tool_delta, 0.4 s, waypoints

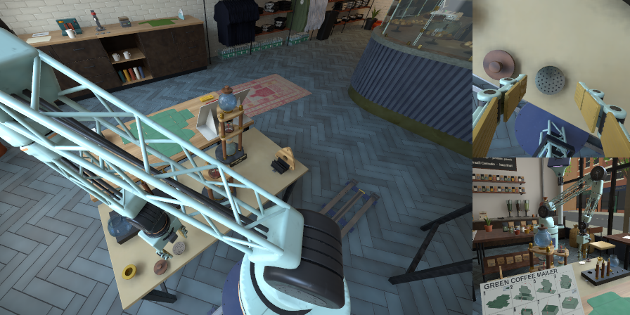R -277 866 234, 1 100 1, 51 -1 86, 84. Base. Camera 1661, 0 75 66, 100 0 0

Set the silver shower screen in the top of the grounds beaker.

R501498542501501500500 B500500500
